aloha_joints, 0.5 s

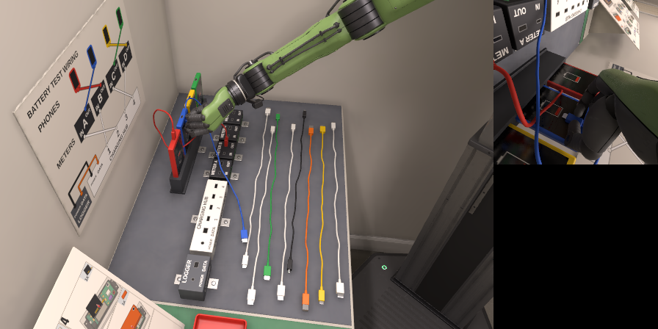R joints -6 46 41 27 -32, 405 -666 134, 52 -77 -36, 80 59 -9, 2, tips 19 34 107, 18 57 109, 7 44 64, -10 43 57. Torso joints 923. Base. Camera 840 26 824, -47 -50 -73, -73 69 0
[-0.100, 0.802, 0.723, 0.472, -0.550, 0.02, 0.019, 0.034, 0.107, 0.018, 0.057, 0.109, 0.007, 0.044, 0.064, -0.010, 0.043, 0.057, 0.923, 0.000, 0.000, 0.000]

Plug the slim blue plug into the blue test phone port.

[-0.082, 0.797, 0.701, 0.479, -0.560, 0.00, 0.019, 0.038, 0.105, 0.019, 0.052, 0.107, 0.007, 0.044, 0.067, -0.010, 0.042, 0.059, 0.923, 0.000, 0.000, 0.000]
